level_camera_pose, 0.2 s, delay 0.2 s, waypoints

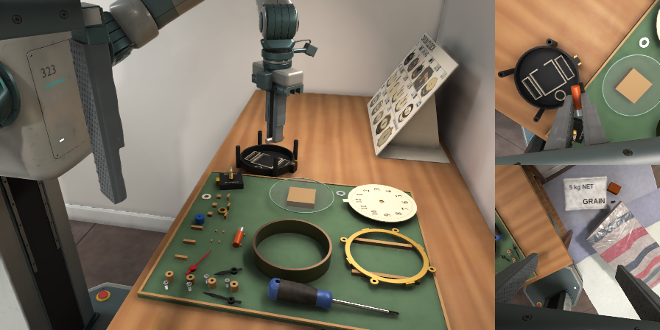R -157 159 215, 0 100 0, -74 0 -68, 128. L 63 392 863, 0 100 -1, 56 0 -83, 13. Base. Camera 508, 0 48 88, 100 0 0
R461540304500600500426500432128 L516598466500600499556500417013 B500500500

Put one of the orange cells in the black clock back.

L521602476500600500583500444000
